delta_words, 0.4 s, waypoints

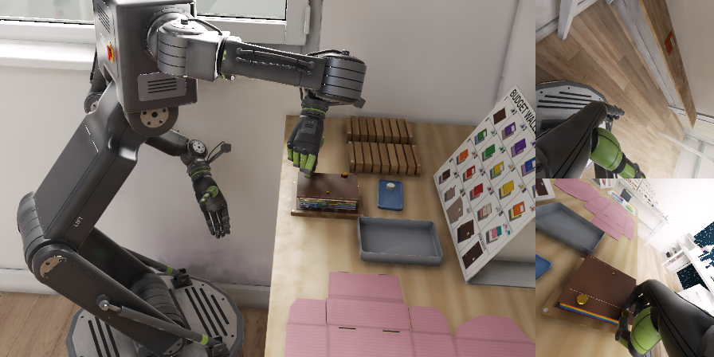R 129 791 1363, 0 100 -1, -29 -1 -96, 3, tips 18 34 106, 18 59 108, 6 43 66, -9 40 59, -21 40 54. L -112 1008 1490, 2 8 -100, -54 -84 -7, 96, tips 15 12 123, 21 -106 124, 4 -106 125, -13 -107 122, -28 -104 102. Base. Camera 1616, 2 51 86, 100 -3 0

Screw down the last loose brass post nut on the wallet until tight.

R right 1 down 1 away 2 tipaway 1 cw 51 close 3t501513492i503485491m500500497r500501497l500501498 L right 0 B500500500
